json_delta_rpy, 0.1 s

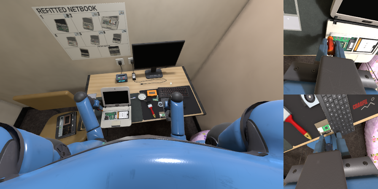R 357 -243 859, 0 0 -100, -18 -98 0, 30. L 419 322 858, 3 -15 -99, -2 -99 15, 20. Base. Head -5 60. Camera 96 -5 1614, 50 -4 -87, -8 -100 0

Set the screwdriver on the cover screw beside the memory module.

{"left": {"position": {"x": -0.5, "y": 2.0, "z": -0.2}, "rotation": {"roll": -1.1, "pitch": -0.4, "yaw": 0.1}, "grip": 0.00}}
